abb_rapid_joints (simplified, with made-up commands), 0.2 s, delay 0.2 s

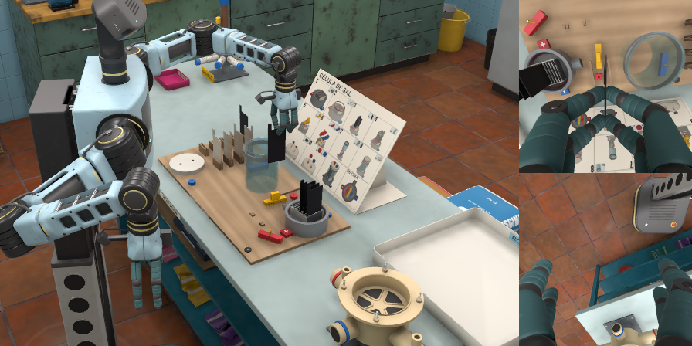R joints 109 147 -80 136 -86 115 79, 132 -490 318, 0 0 -100, 0 100 0, 112, tips 19 -66 131, 19 66 131, -19 66 131, -19 -66 131. L joints 93 49 -92 95 -88 91 153, 501 223 262, -1 1 -100, -28 96 1, 0, tips 19 6 130, 19 -6 130, -19 -6 130, -19 4 130. Torso joints 824. Base. Camera 248 -1570 1248, 8 84 -53, 100 -10 0
T_ROB_R: MoveAbsJ [108.6,146.7,-80.1,136.4,-86.2,115.1,79.2], v10, fine, tool0;
T_ROB_R: g_MoveTo 111.7;
T_ROB_R: Set_thumb [18.6,-65.9,131.1];
T_ROB_R: Set_index [18.6,65.7,131.2];
T_ROB_R: Set_middle [-18.6,65.7,131.2];
T_ROB_R: Set_ring [-18.6,-65.8,131.2];
T_ROB_L: MoveAbsJ [93.2,48.6,-92.3,95.2,-87.8,90.6,152.5], v10, fine, tool0;
T_ROB_L: g_MoveTo 0.0;
T_ROB_L: Set_thumb [18.7,5.6,130.1];
T_ROB_L: Set_index [18.6,-5.9,130.4];
T_ROB_L: Set_middle [-18.6,-5.5,130.2];
T_ROB_L: Set_ring [-18.6,4.2,130.3];
Set_torso [823.9];
Set_base [0.0,0.0,0.0];

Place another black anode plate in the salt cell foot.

T_ROB_R: MoveAbsJ [108.6,146.8,-80.0,136.4,-86.1,115.2,79.1], v10, fine, tool0;
T_ROB_R: Set_thumb [18.6,-65.8,131.2];
T_ROB_R: Set_ring [-18.6,-65.7,131.2];
T_ROB_L: MoveAbsJ [87.9,38.7,-94.3,88.3,-91.2,84.3,170.7], v200, fine, tool0;
T_ROB_L: Set_thumb [18.7,-14.8,118.1];
T_ROB_L: Set_index [18.6,25.6,109.0];
T_ROB_L: Set_middle [-18.6,24.1,109.2];
T_ROB_L: Set_ring [-18.6,-25.4,108.4];
Set_base [-0.1,0.2,0.0];
